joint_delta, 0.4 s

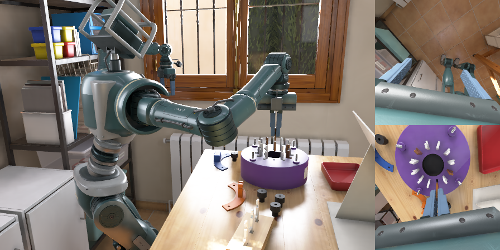R joints 81 80 -56 100 -88 116 -27, 379 -464 167, -1 -2 -100, 73 -69 1, 4. L joints -20 124 31 111 122 -85 35, 385 325 186, 0 0 -100, 0 -100 0, 110. Torso joints 390. Base. Camera -310 -1176 465, 46 85 -27, 88 -48 -3

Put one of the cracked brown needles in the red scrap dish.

R756481256450525492539496 L499501500500500501500500 B500500500
